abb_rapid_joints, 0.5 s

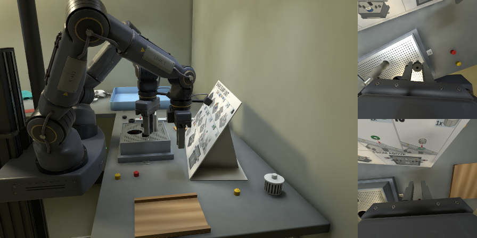R joints 9 26 20 102 -32 61 27, 452 -199 112, 0 1 -100, 0 -100 -1, 19. L joints -17 44 39 101 -43 67 47, 355 -59 112, 0 0 -100, -50 -87 0, 24. Torso joints 495. Base. Camera 309 -995 451, 16 94 -30, 99 -17 1
T_ROB_R: MoveAbsJ [8.5,25.9,19.8,101.8,-32.3,61.4,27.3], vmax, fine, tool0;
T_ROB_R: g_MoveTo 19.3;
T_ROB_L: MoveAbsJ [-16.9,44.1,38.7,101.4,-42.6,66.9,46.6], vmax, fine, tool0;
T_ROB_L: g_MoveTo 24.4;
Set_torso [495.3];
Set_base [0.0,0.0,0.0];

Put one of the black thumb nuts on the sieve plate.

T_ROB_L: MoveAbsJ [-16.7,45.0,38.0,101.7,-43.4,65.8,46.7], vmax, fine, tool0;
T_ROB_L: g_MoveTo 0.0;
Set_base [-0.1,-0.1,0.0];
